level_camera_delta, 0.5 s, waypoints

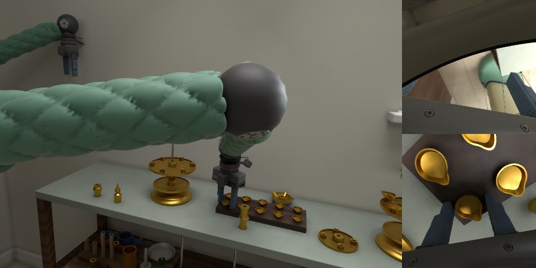R 116 464 889, 0 100 0, 72 0 -69, 44. L -598 69 1303, 0 100 0, 66 0 -75, 110. Base. Camera 500, 1 24 97, 100 -6 0

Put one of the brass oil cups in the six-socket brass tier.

R500498500500500500456 L500500500 B500500500
